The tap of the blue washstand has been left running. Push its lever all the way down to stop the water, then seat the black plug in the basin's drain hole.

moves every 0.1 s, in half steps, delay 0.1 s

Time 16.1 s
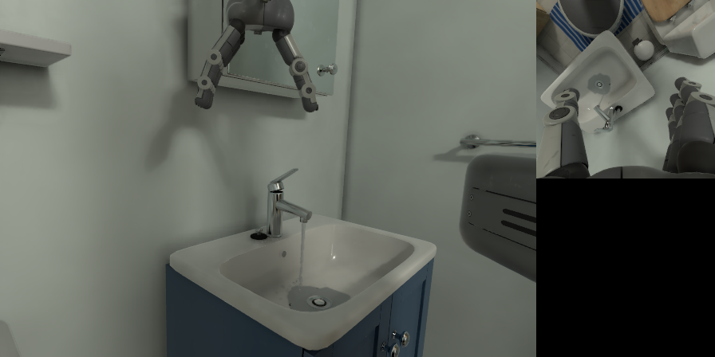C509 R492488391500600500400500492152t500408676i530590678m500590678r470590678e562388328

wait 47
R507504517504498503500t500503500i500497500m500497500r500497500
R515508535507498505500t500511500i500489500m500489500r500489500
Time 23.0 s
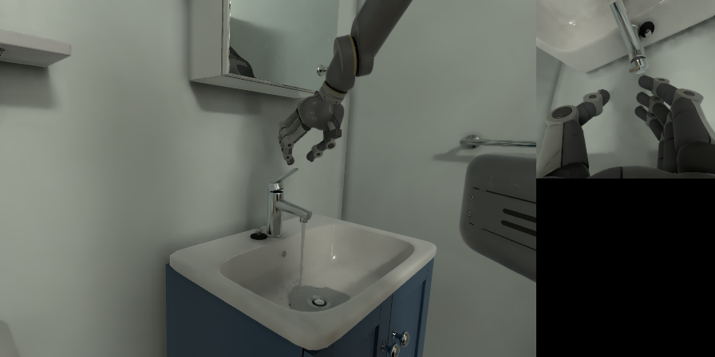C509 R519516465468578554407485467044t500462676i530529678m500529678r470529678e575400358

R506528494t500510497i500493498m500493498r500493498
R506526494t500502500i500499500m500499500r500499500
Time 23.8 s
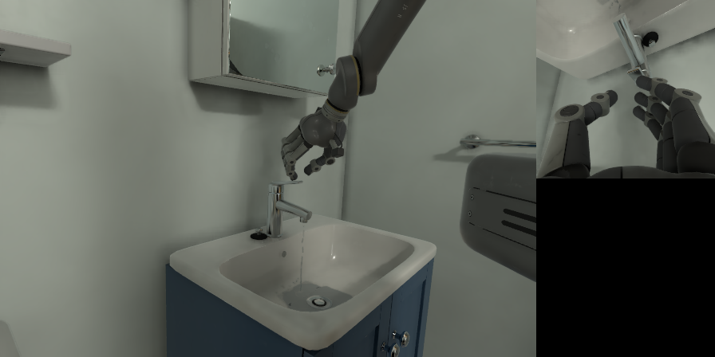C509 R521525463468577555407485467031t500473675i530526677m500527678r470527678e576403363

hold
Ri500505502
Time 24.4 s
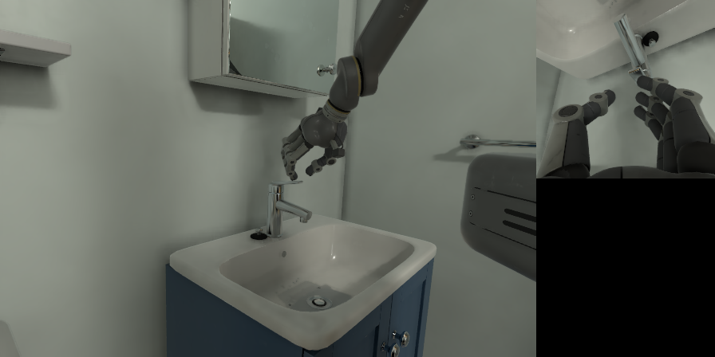C509 R521526464468577555407485467034t500470676i530527677m500528678r470528678e577403363

R490486503
R480474505503504496500
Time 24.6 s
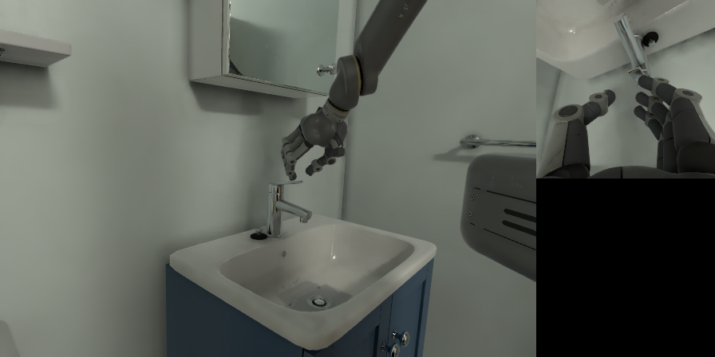C509 R521525464468578554407485467034t500470676i530531679m500528678r470528678e577403363

R473466501506508494500i500498499
R472480495508510493500i500496498
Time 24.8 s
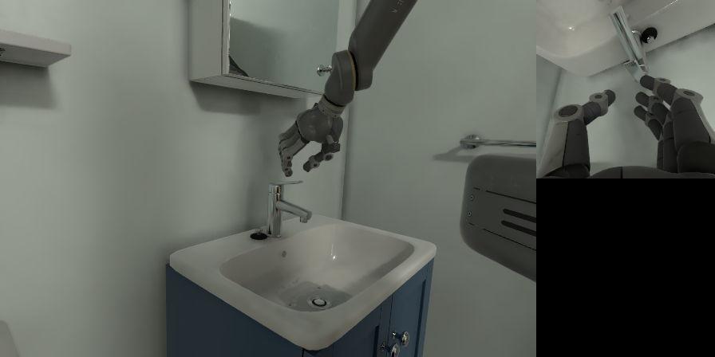C509 R518522464470577556406486468034t500470676i530532680m500528678r470528678e573402361

R477496492509512495500
R482500492510512497500
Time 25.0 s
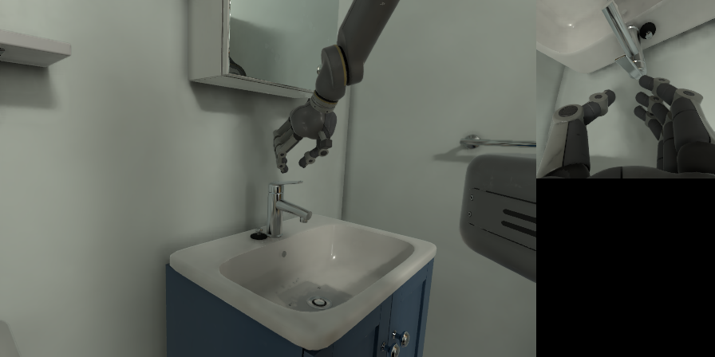C509 R515520463474576559405489472034t500470676i530530679m500528678r470528678e565401357

R482504489509510495500
R480504488509510495500
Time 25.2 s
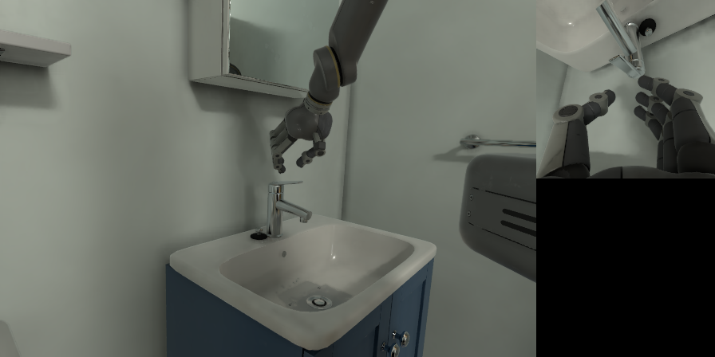C509 R513520463477575563403491476034t500470676i530529678m500528678r470528678e557401353

R480506488509512495500
R481508487510512494500
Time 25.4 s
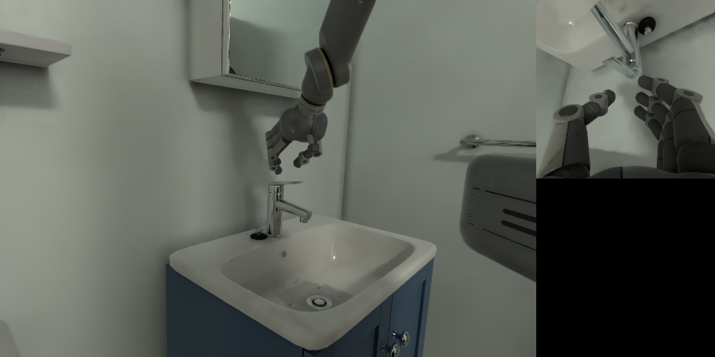C509 R511521462481573566402493479034t500470676i530528678m500528678r470528678e549402349

R481510486512512493500
R479510487510512494500
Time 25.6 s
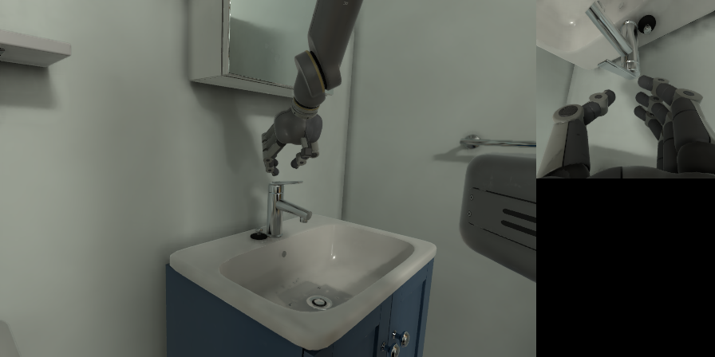C509 R509522460487570570401497484034t500470676i530528678m500528678r470528678e534405342

R477510488511514496500
R475512484516516496500
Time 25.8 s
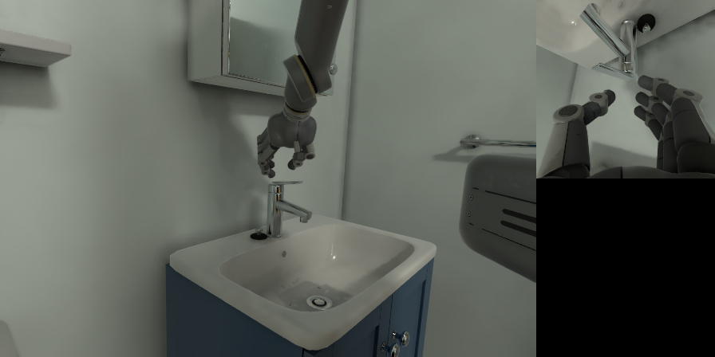C509 R507523459490568573401498488034t500470676i530528678m500528678r470528678e530407339

R473516481517516493500
R470514480517516493500
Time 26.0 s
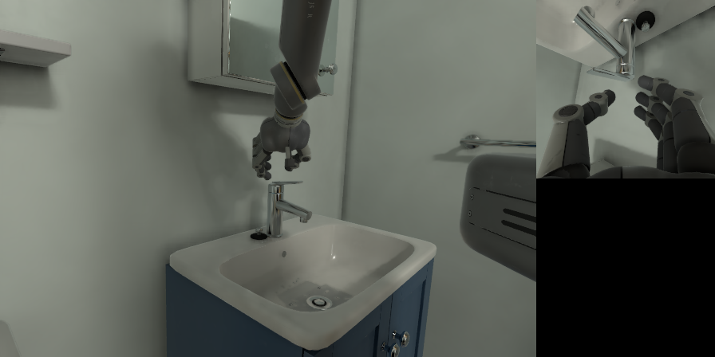C509 R504524457495564577400500493034t500470676i530528678m500528678r470528678e519413331

R472514483518514495500
R475514484519514496500
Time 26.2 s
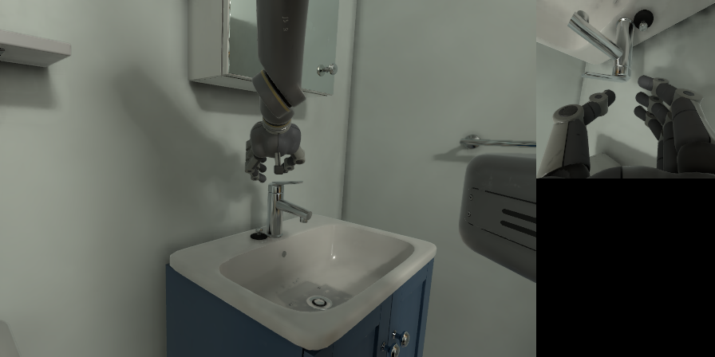C509 R500525455502558582400503500034t500470676i530528678m500528678r470528678e503429317

R477516483516514496500
R472518483514514497500
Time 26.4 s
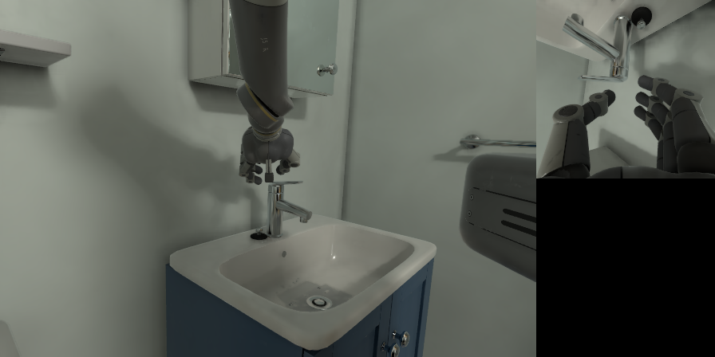C509 R498526453506554584400504505034t500470676i530528678m500528678r470528678e498435313

R473522488512516500500
R474526490511516503500e472632449
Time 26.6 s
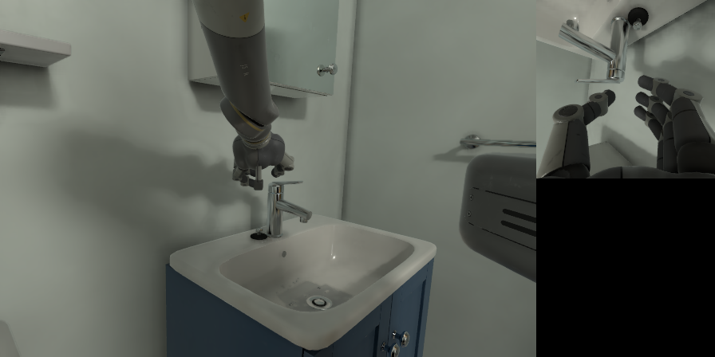C509 R495528452511549586401504510034t500470676i530528678m500528678r470528678e492450304

R474530490508518502500e484618463
R477540497498520508500e492578498
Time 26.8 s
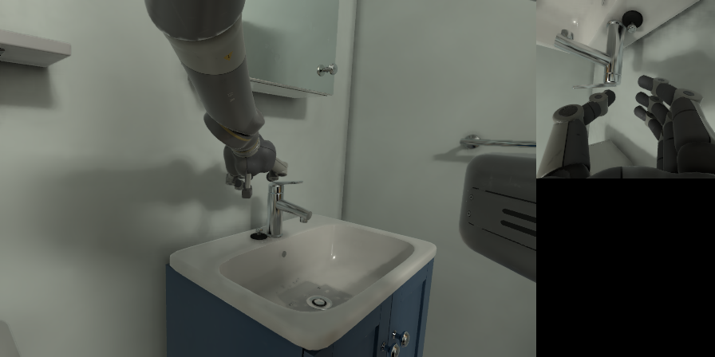C509 R492531451516547587401502517034t500470676i530528678m500528678r470528678e489464298

R485548506487522514500e496532530
R495546516478522514500
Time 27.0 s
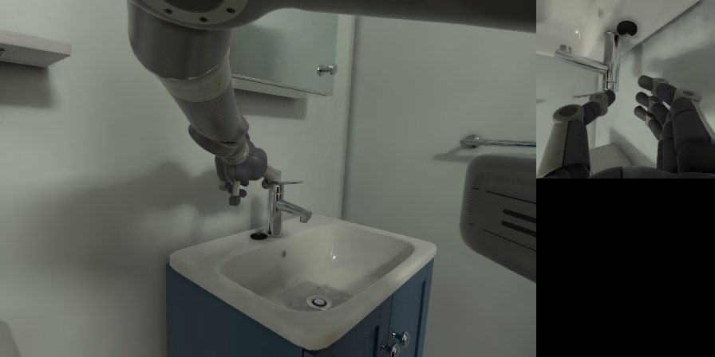C509 R489536450521549584403498525034t500470676i530528678m500528678r470528678e488474297

R499540519474518515500
R502536520472516516500
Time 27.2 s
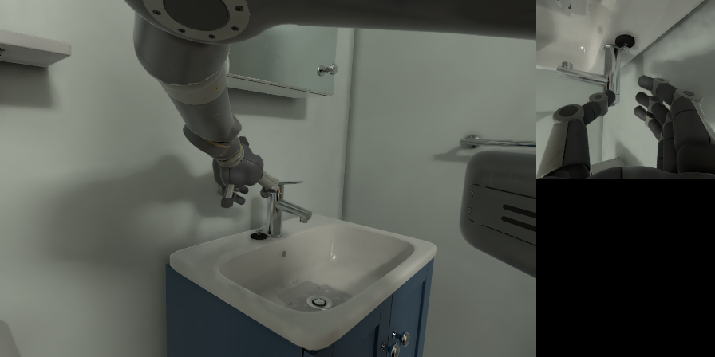C509 R489541452525557578406496533034t500470676i530528678m500528678r470528678e487474303

R503534521469518515500
R503536521469518515500
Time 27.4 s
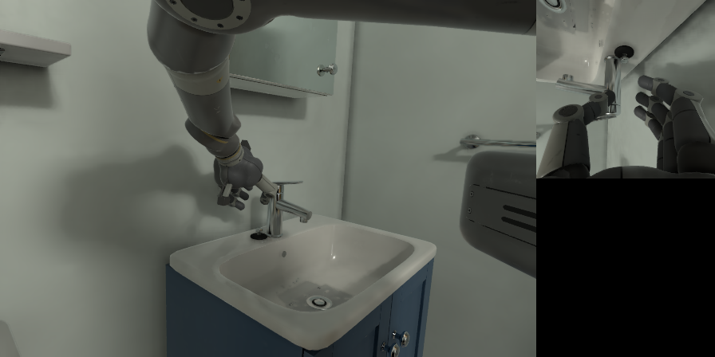C509 R489546454526567569409494540034t500470676i530528678m500528678r470528678e488470311

R503534521473518513500
R504532519475518512500
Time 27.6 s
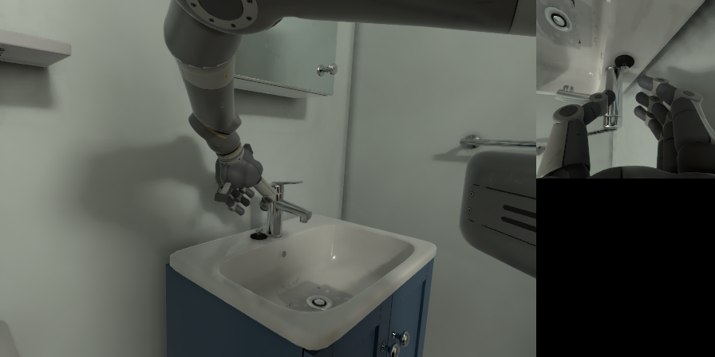C509 R490550456528576559412495547034t500470676i530528678m500528678r470528678e490467321

R503530517477516508500
R503524514481514506500
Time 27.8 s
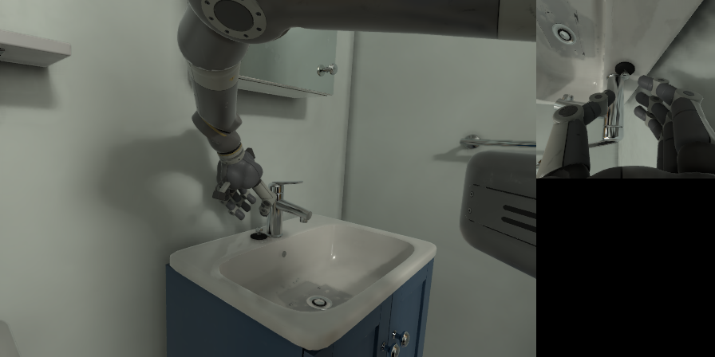C509 R490554458528582550416496554034t500470676i530528678m500528678r470528678e492466330

R504520511483512507500
R502514508487508505500
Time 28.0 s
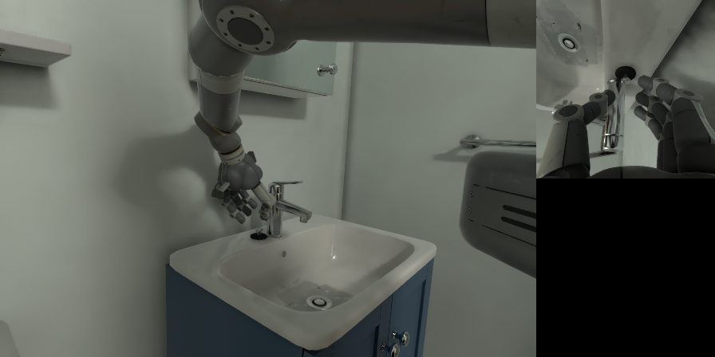C509 R490557459529585543419498559034t500470676i530528678m500528678r470528678e494467337

R502510508492506502500
R500506504497504502500
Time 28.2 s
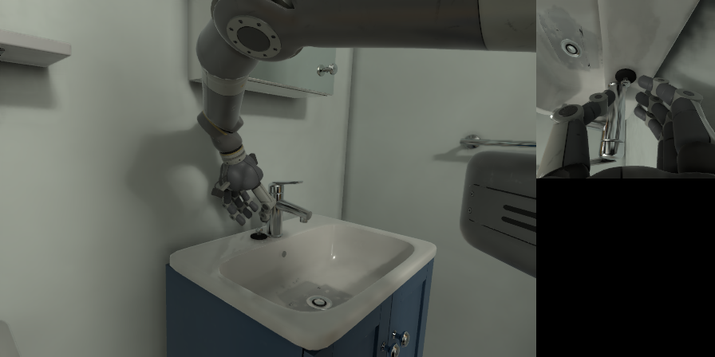C509 R490558460529588538421500561034t500470676i530528678m500528678r470528678e496468342

hold
R502500499
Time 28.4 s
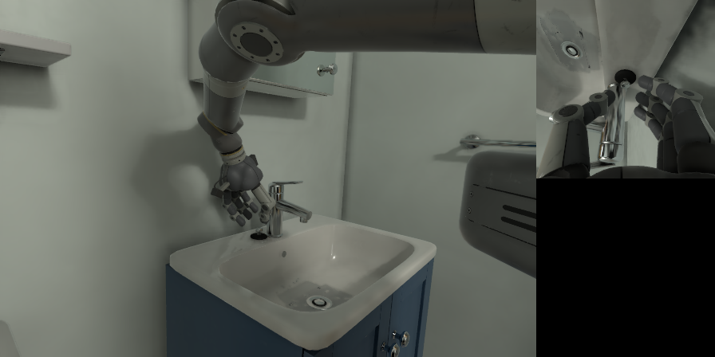C509 R490559460529588537422500562034t500470676i530528678m500528678r470528678e497469344

hold
Ri500492501
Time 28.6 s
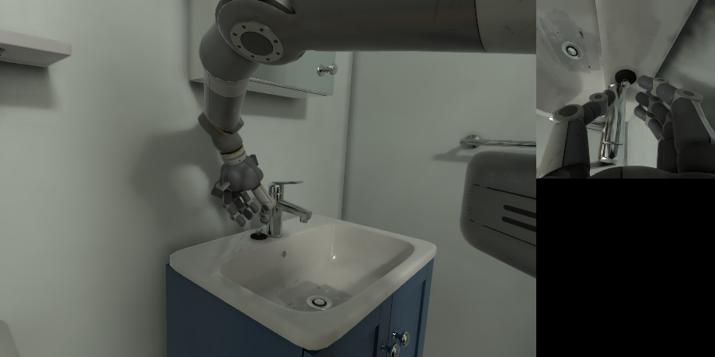C509 R491559460529588537422500562034t500470676i530528678m500528678r470528678e497469344

Ri500485495
Ri500485495
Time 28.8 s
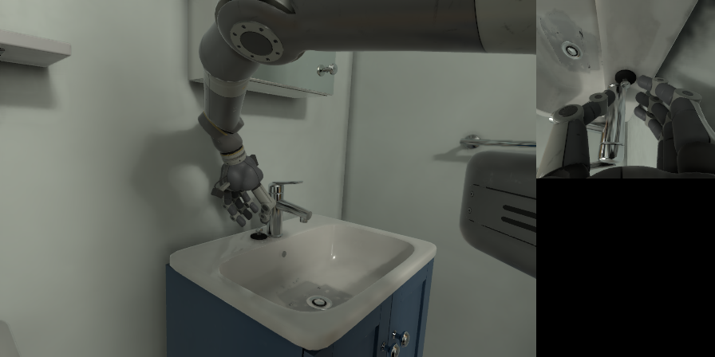C509 R490559460529588537421500562034t500470676i530525678m500528678r470528678e497469344

Ri500485495
Ri500486494
